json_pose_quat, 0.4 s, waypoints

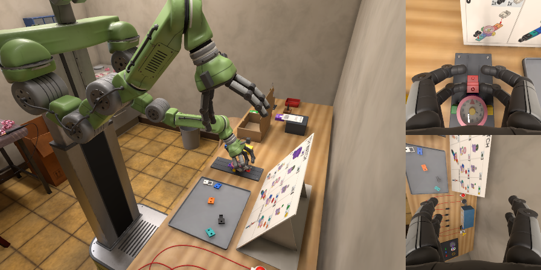R 694 -93 486, 41 11 -90, 90 8 42, 126, tips 18 -74 147, 18 74 147, -18 74 147, -18 -74 147. L 643 260 35, 61 0 -79, 0 -100 0, 22, tips 18 19 131, 18 -19 130, -18 -19 131, -18 19 131. Base. Camera 866 -565 748, -41 74 -53, 89 46 -5
{"right": {"position": [0.694, -0.093, 0.486], "rotation": [0.119, 0.654, 0.724, 0.184], "gripper": 0.126, "thumb": [0.018, -0.074, 0.147], "index": [0.018, 0.074, 0.147], "middle": [-0.018, 0.074, 0.147], "ring": [-0.018, -0.074, 0.147]}, "left": {"position": [0.643, 0.260, 0.035], "rotation": [0.002, 0.946, 0.000, 0.324], "gripper": 0.022, "thumb": [0.018, 0.019, 0.131], "index": [0.018, -0.019, 0.130], "middle": [-0.018, -0.019, 0.131], "ring": [-0.018, 0.019, 0.131]}, "base": [0.000, 0.000, 0.000]}

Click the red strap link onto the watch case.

{"left": {"position": [0.637, 0.260, 0.035], "gripper": 0.010, "thumb": [0.018, 0.013, 0.131], "index": [0.018, -0.014, 0.130], "middle": [-0.018, -0.013, 0.131], "ring": [-0.018, 0.013, 0.131]}}
